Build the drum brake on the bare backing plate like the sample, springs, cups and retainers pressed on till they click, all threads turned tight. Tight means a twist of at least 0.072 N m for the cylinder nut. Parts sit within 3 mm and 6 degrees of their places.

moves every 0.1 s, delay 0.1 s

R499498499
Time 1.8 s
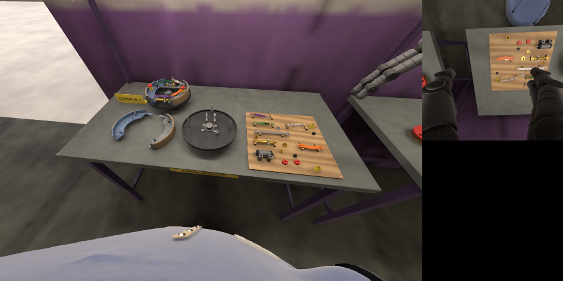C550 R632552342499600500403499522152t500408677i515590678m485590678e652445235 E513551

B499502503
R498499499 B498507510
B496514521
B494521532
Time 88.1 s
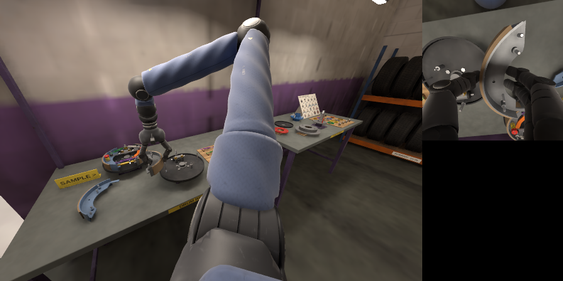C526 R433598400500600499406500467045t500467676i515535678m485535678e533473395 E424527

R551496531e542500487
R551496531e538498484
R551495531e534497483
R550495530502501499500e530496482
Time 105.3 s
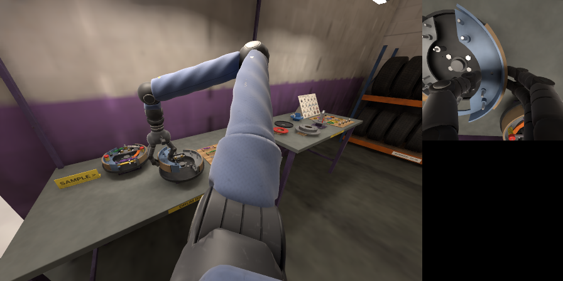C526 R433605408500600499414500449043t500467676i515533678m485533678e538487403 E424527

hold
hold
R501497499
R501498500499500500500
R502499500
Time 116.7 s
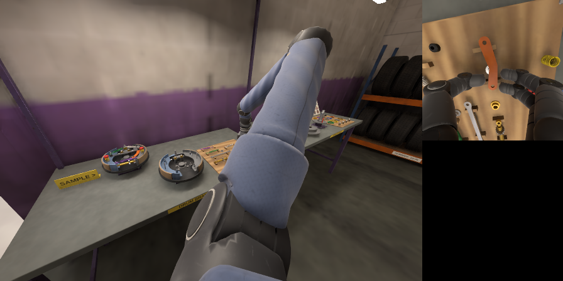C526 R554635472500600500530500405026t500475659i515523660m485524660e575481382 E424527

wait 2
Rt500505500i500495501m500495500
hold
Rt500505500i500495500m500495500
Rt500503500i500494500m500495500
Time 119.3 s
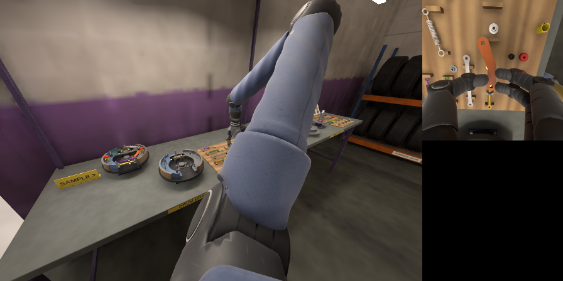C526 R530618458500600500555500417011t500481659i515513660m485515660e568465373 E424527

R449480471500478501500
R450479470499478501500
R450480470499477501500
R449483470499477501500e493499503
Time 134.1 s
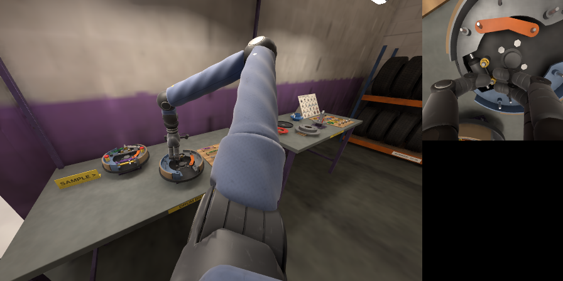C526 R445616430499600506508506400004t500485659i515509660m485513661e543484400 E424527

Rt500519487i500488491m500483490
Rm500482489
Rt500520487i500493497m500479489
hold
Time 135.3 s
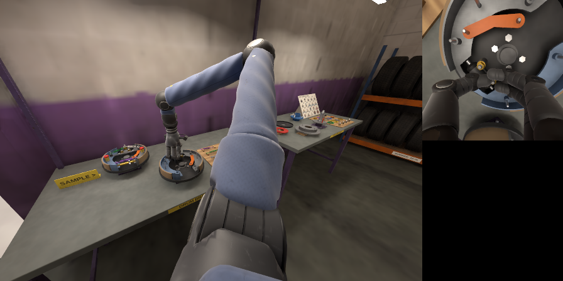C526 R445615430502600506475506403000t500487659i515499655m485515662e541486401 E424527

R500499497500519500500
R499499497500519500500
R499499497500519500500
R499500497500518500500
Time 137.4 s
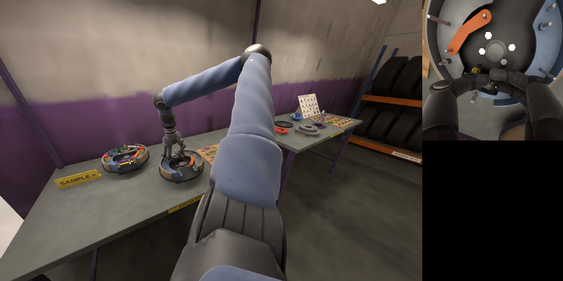C526 R445615429505600505439507421008t500482660i515506656m485520662e541489403 E424527

Ri500506502m500498499
R501498499t500499499m500498499
R500492499
R500485498t500501500
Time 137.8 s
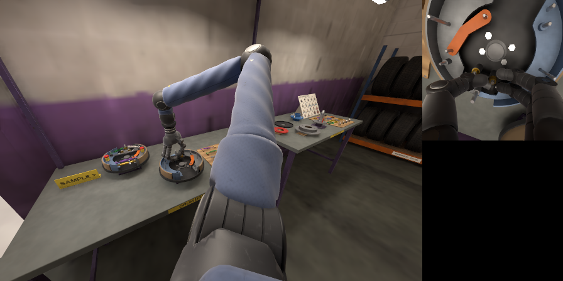C526 R445615429505600505439507421015t500480658i515516659m485518661e541489403 E424527

R500482498500493500500
R501485498500485500500
R501489499500477500500
R501490500500471500500
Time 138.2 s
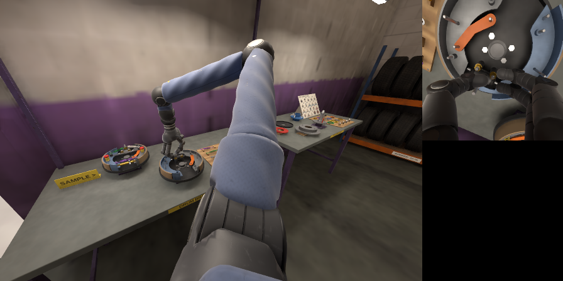C526 R445609429504600506451507413014t500481658i515517660m485518661e542484400 E424527

R501490500500468500500
R501490500500466500500
R501495501500467500500
R501500503500470500500
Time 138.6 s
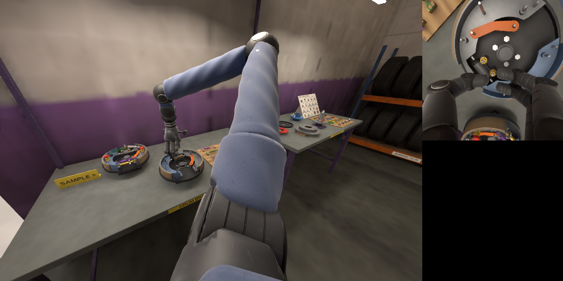C526 R445606429500600507497507400014t500481658i515517660m485518661e544480397 E424527

R501503502500474500500
R501505501500478500500
R501507499500485501500e500502501
R501509499500493501500
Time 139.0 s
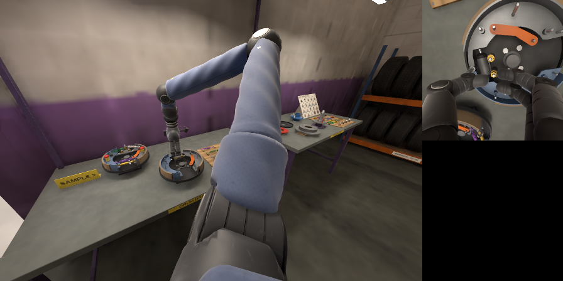C526 R445608431498600506533506406014t500481658i515517660m485518661e544479396 E424527

R501506499500498500500
hold
hold
hold
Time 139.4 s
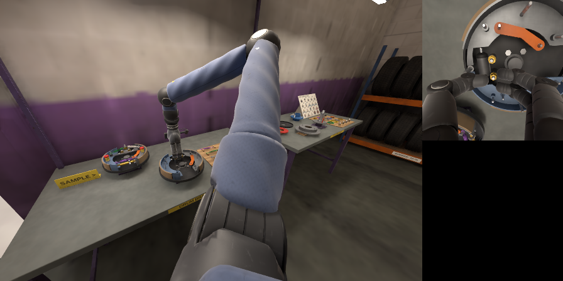C526 R445611431498600506537506407014t500481658i515517660m485518661e544480397 E424527

hold
R501501498500499500500
R501505498
R501508498
R501508498
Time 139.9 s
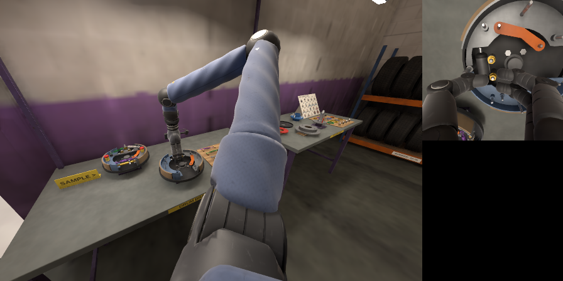C526 R445612430498600506538506408014t500481658i515517660m485518661e544480397 E424527

R501506498
R500503499501499501500
hold
R501499498500500500500
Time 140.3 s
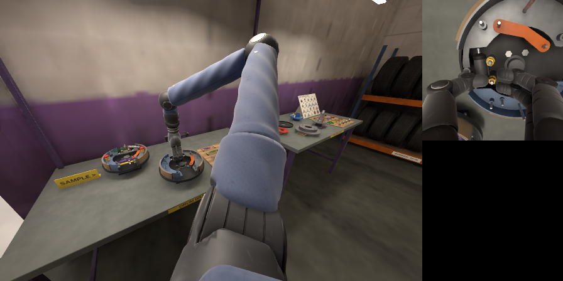C526 R445615430497600506538507408014t500481658i515517660m485518661e544482398 E424527

hold
hold
R500498499t500504501i500497501m500495500
Ri500496501
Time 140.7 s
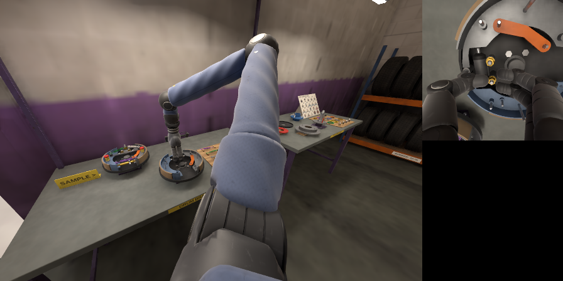C526 R445616430497600506538507408012t500482658i515516660m485517661e543482398 E424527

R500498499t500504500i500495500m500494499
Rt500504500i500495500m500494500
Rt500504500i500495500m500499500
Rt500499499i500495500
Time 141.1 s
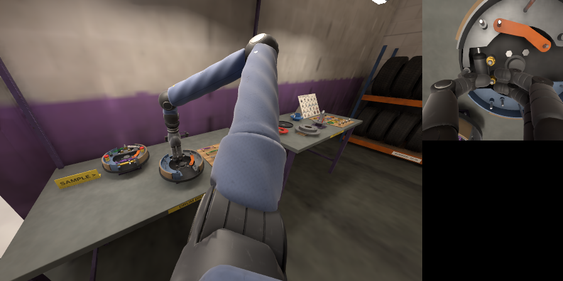C526 R445615430497600506538507408004t500485660i515510660m485513662e543482399 E424527

Rt500506495i500496497m500493495
R501499499t500513491i500491494m500487492
Rt500519487i500488491m500482489
hold
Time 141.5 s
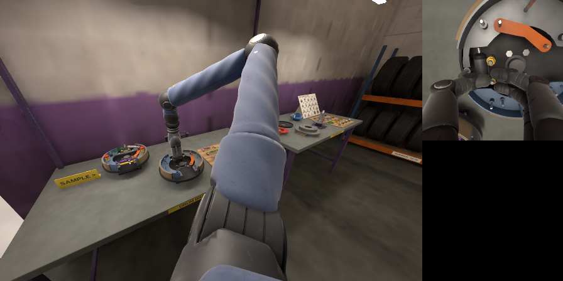C526 R445615430497600506538507408000t500486659i515501655m485514661e543482398 E424527

Rt500520487i500494497m500479489
R501498498500503500500i500495498
R501498498500506500500m500478488
R501499498501507500500t500520486i500494497m500477487
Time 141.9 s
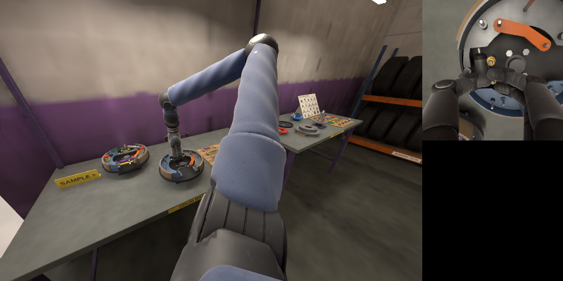C526 R445615430497600506536506407000t500487659i515500655m485514662e543482399 E424527

R501499498501506500500
R501499498500506500500
R501498499500499500500
hold
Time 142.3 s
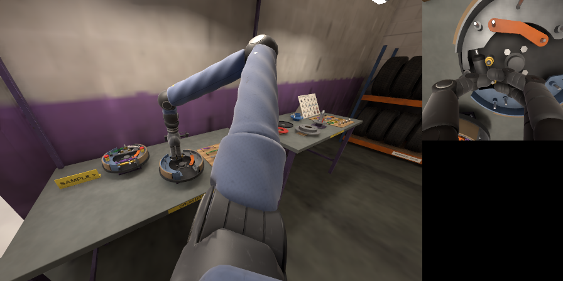C526 R445615430498600506530506405000t500487660i515499655m485515662e543483399 E424527

Rt500521485i500493496m500476486
hold
hold
R501500498500505500500
R502500497500510500500
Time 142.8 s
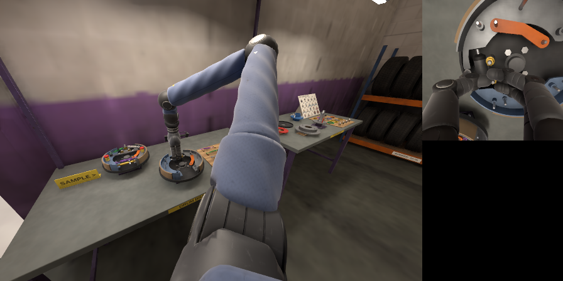C526 R445615431498600506530507405000t500488660i515499656m485515662e543483399 E424527

R502500496500512500500
R502500496500512500500
R502500497500511500500
R502500497500509500500
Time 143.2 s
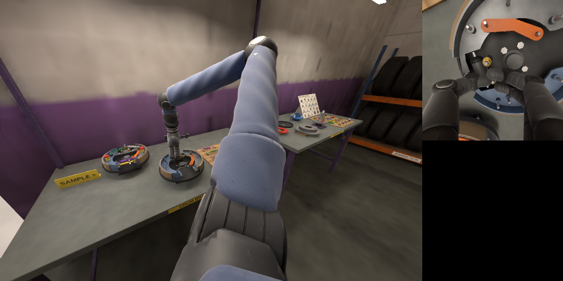C526 R445615430499600506514506401000t500487660i515499656m485514662e543484399 E424527

R502500497501506500500
hold
R501498499500499500500
hold
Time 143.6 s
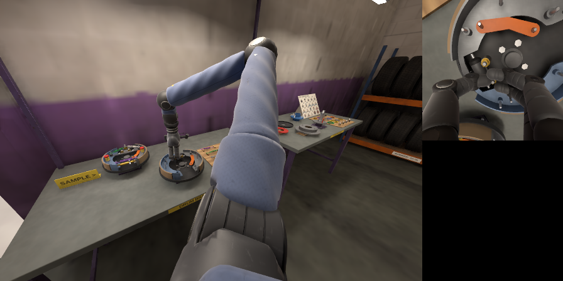C526 R445615430499600507509507401000t500487660i515499656m485515662e543484400 E424527

hold
Ri500493495m500475485
hold
Rt500514491i500495497m500483491
Rt500504498i500499499m500496498
Rt500499500i500501500m500501500
Rt500497500i500502500m500503500
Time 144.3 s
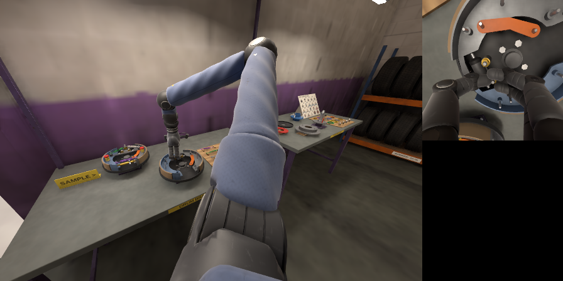C526 R445615430499600507509507401000t500487660i515499656m485515663e543484400 E424527

Rt500496500i500504500m500504500
Rt500494499i500511501m500507499
Ri500514503m500503499
Ri500512503m500500498
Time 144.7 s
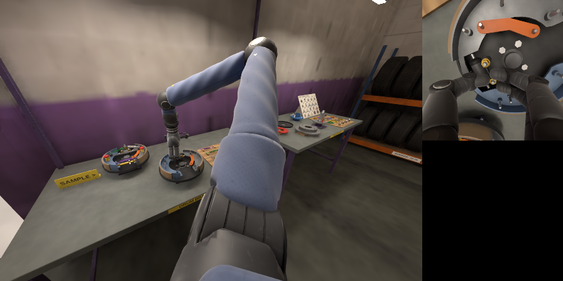C526 R445615430499600507509507401011t500481660i515509657m485520662e543484400 E424527

Ri500508502
Rt500500499m500498499
R500496499
R500487499i500501501
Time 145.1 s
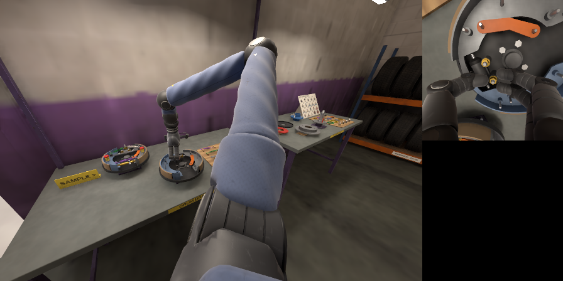C526 R445615430499600507509507401014t500481659i515517659m485518660e543484400 E424527

R504478500
R514474505500499500500
R527478512499497500500
R541488521499494500500
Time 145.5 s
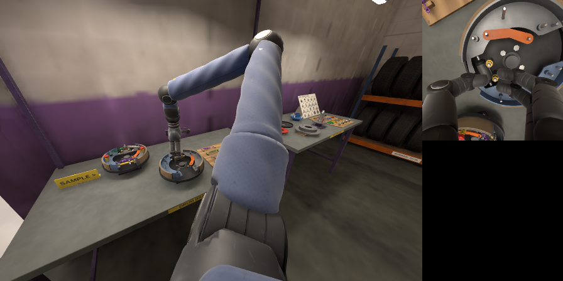C526 R451606433499600506511506401014t500481658i515517660m485518660e549479395 E424527

R551496527499492500500
R556499530498491499500
R557500531499490499500
R557504529499489499500
